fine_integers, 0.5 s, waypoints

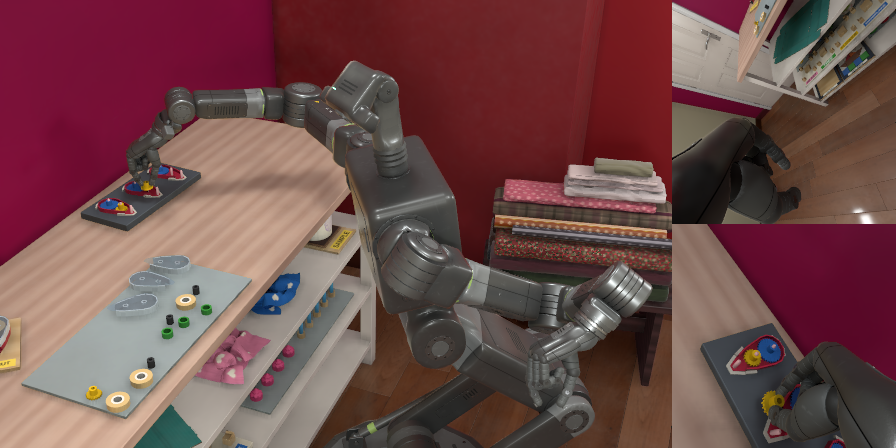R 568 -515 897, 0 1 -100, 99 -13 0, 2, tips 15 34 124, 16 59 126, 7 44 67, -10 41 59, -22 41 54. L -121 463 921, 11 40 -91, -97 26 0, 12, tips 15 -27 124, 16 -65 126, 7 -44 74, -10 -40 66, -21 -39 59. Base. Camera 401 1533 1941, -13 -85 -51, -99 16 -1
56766,-51514,89699,-23607,-20611,-42,240,1534,3395,12434,1616,5876,12557,660,4394,6666,-1029,4107,5905,-2168,4053,5360,-12112,46283,92149,-16969,22072,3634,1192,1467,-2750,12417,1567,-6511,12588,669,-4372,7383,-973,-4009,6581,-2144,-3891,5928,0,0,0

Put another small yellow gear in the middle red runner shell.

57090,-56223,89158,-23639,-20630,-81,8,1606,3837,12262,1669,5448,12382,653,4388,6647,-1005,4087,5965,-2109,3990,5408,-12101,46417,92086,-16976,22083,3626,1178,1478,-2754,12413,1560,-6515,12590,664,-4365,7322,-974,-4009,6589,-2079,-3896,5870,3,2,6
